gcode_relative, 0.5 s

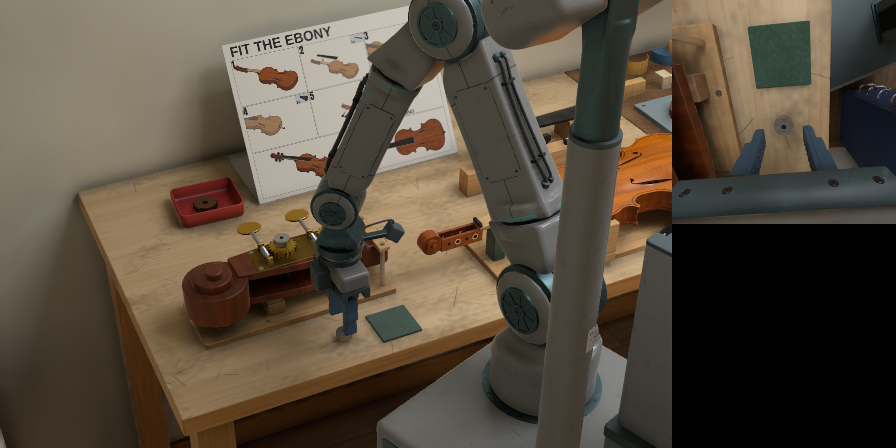R 395 69 45, 1 -1 -100, -95 32 -1, 44. Base. Camera -615 969 1173, 61 -54 -57, -68 -74 -3

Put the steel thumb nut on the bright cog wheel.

G91 G1 X0.1 Y-0.1 Z-26.7 A0.1 B-0.4 C0.5 S43.5
